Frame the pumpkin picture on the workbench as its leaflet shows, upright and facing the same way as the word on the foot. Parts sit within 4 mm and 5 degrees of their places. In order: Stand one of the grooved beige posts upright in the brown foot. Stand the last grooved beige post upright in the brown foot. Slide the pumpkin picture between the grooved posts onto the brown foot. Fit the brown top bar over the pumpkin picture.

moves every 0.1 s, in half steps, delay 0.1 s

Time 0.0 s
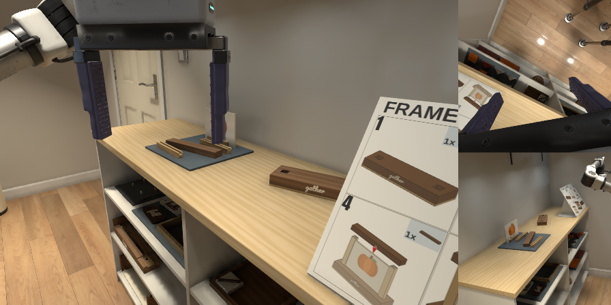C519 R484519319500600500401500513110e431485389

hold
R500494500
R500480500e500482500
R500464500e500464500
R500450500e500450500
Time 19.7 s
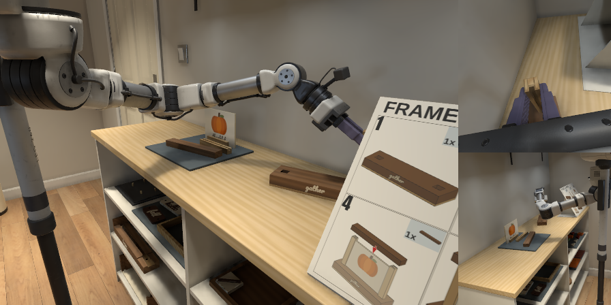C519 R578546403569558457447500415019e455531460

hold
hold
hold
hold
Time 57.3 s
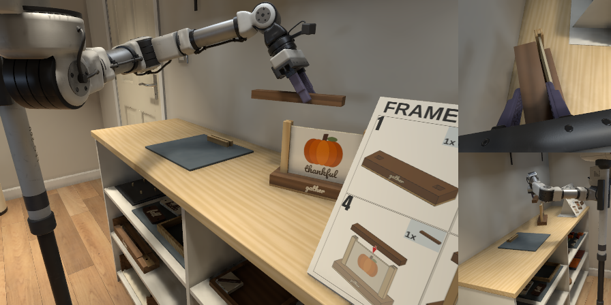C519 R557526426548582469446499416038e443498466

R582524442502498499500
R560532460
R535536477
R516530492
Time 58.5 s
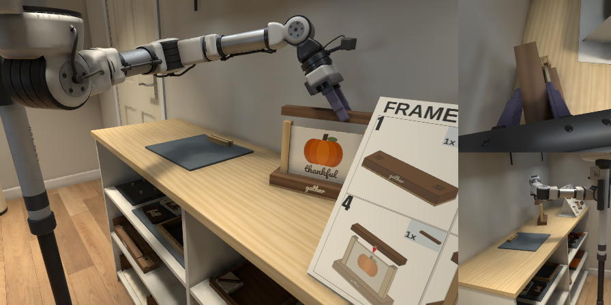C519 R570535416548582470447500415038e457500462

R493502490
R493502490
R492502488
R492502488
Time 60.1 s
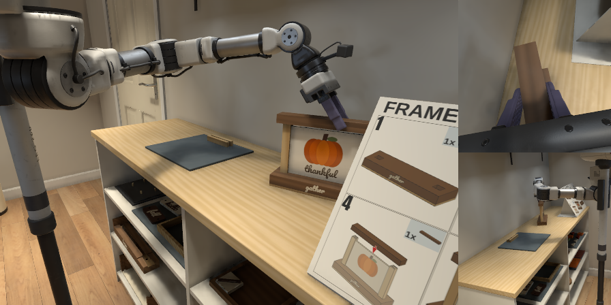C519 R567539410549582471448500415038e455500463

R498512501
R500512500
R500512500
R500500500
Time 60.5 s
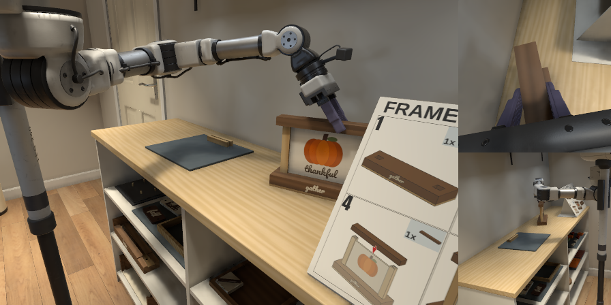C519 R567540410549582471448501415038e455501463

hold
hold
R500500500
hold
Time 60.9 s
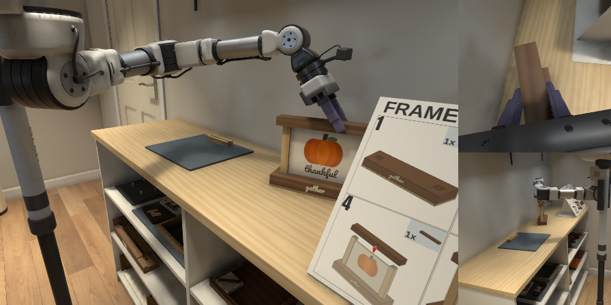C519 R567540410549582471448500415038e455501463

hold
R500500500500500500522
hold
hold
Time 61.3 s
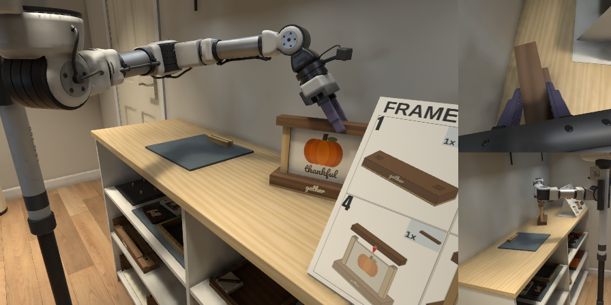C519 R567540410549582471448501415038e455501463

hold
hold
hold
hold
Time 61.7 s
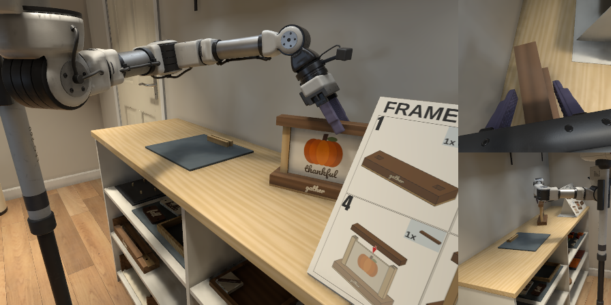C519 R567540410549582471448501415060e455501463

R498496501
R497490502
R492476506
R486462507
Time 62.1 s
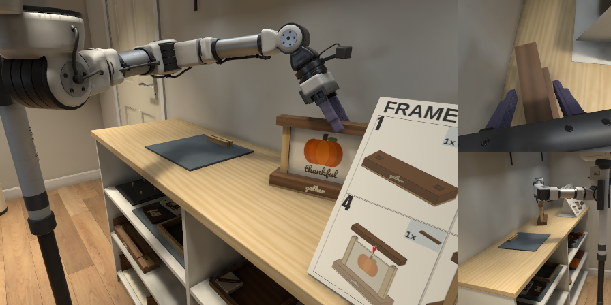C519 R566539411549582471448501415060e454500463

R478450503
R471446496
R460444484501500502500
R452446472
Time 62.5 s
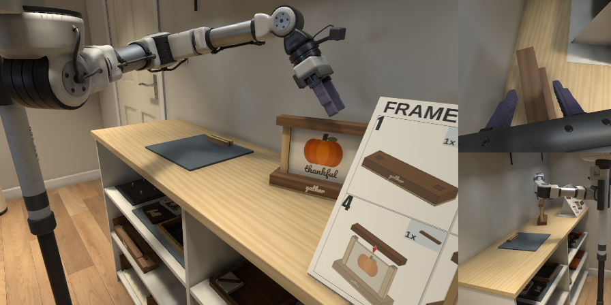C519 R561529411549582471448501415060e451496464

R448452463
R450458461
R460470469
R475480481
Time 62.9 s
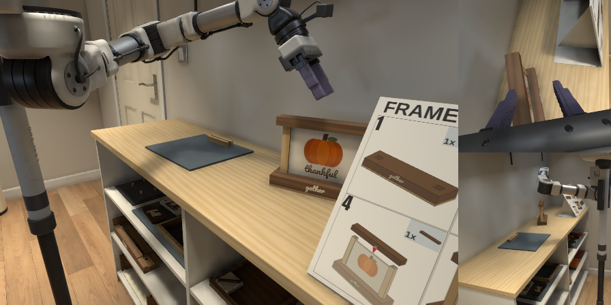C519 R551519404549582471448501415060e446489464

R489490491
hold
hold
hold
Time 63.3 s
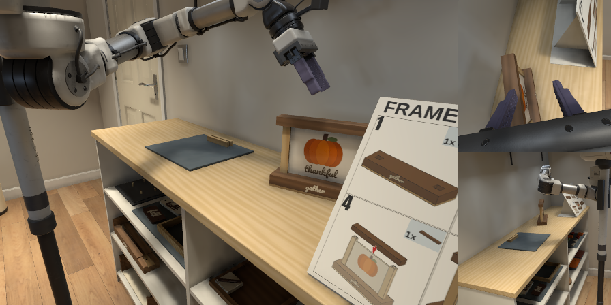C519 R549517402549582471448501415060e444487464

hold
hold
hold
hold
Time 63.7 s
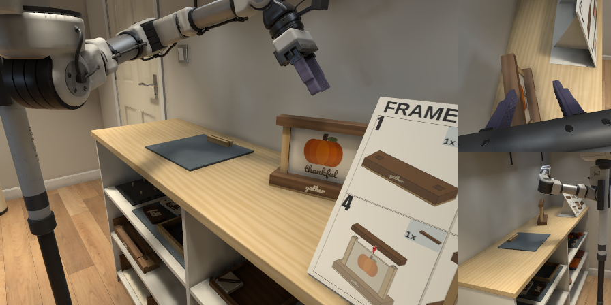C519 R549517402549582471448501415060e444487464

hold
hold
hold
hold
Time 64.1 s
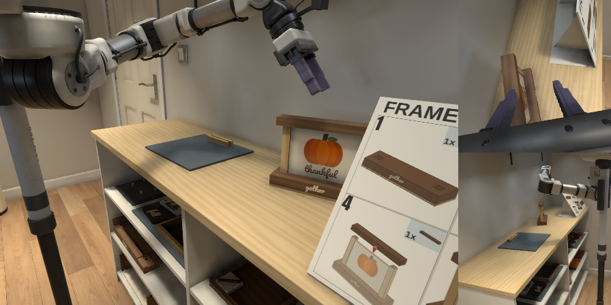C519 R549517402549582471448501415060e444487464

hold
hold
hold
hold
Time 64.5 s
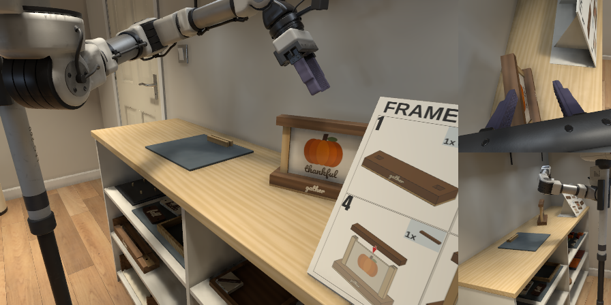C519 R549517402549582471448501415060e444487464

done
